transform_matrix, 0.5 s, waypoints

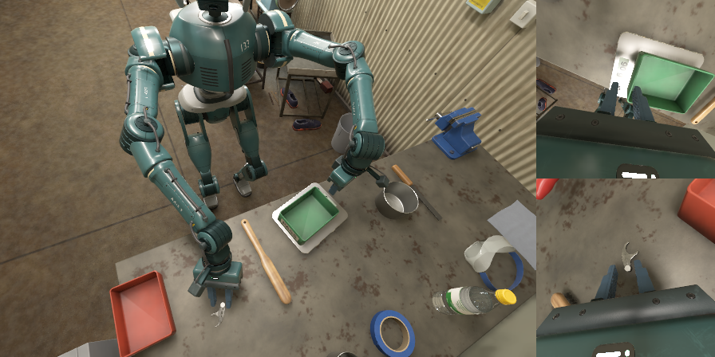R 750 -261 41, 56 -18 -81, -52 -83 -18, 30. L 609 167 124, 0 0 -100, 26 -96 0, 25. Camera 810 -242 765, -41 30 -86, 43 90 11
right matrix: 0.647 -0.522 0.556 0.750 -0.521 -0.835 -0.178 -0.261 0.557 -0.175 -0.812 0.041; gripper: 0.030
left matrix: 0.964 0.264 0.003 0.609 0.264 -0.964 -0.004 0.167 0.002 0.004 -1.000 0.124; gripper: 0.025

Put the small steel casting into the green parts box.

right matrix: 0.645 -0.521 0.558 0.752 -0.521 -0.835 -0.177 -0.261 0.559 -0.177 -0.810 0.020
left matrix: 0.912 0.409 -0.002 0.588 0.409 -0.912 0.004 0.248 0.000 -0.004 -1.000 0.163
